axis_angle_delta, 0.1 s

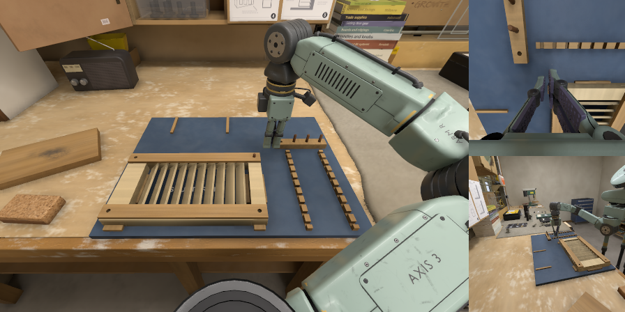R 664 -102 82, 0 0 -100, -100 0 0, 6. Base. Head 0 44. Camera 238 0 433, 72 0 -69, 0 -100 0

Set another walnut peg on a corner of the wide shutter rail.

position: 3.3 -4.5 0.2; rotation: -0.69 -0.72 0.06 0.3; gripper: 1.6
base: 0.0 0.0 0.0
head: 0.1 0.0
